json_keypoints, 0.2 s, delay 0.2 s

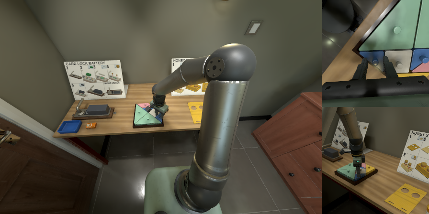R 450 130 54, 0 0 -100, 67 74 0, 36. Camera 10 145 651, 66 -4 -75, -6 -100 0
{"arm": {"points": [450.5, 129.8, 174.1, 431.3, 109.2, 54.2, 468.7, 150.3, 54.1]}}

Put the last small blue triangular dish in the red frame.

{"arm": {"points": [450.4, 128.9, 195.4, 431.2, 108.3, 75.5, 468.6, 149.4, 75.3]}}
